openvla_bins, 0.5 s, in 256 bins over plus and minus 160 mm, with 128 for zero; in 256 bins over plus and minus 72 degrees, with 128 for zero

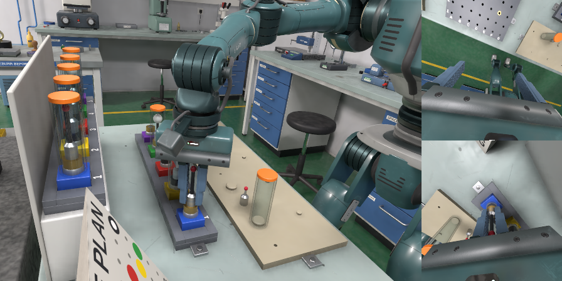R -31 91 486, -8 90 42, -99 -12 6, 15. L 332 -37 272, -8 90 42, -51 -40 76, 110. Base. Camera 1213, 8 -90 -42

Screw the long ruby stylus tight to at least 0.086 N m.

128 128 128 132 95 112 57 128 128 128 128 128 128 255 128 128 128
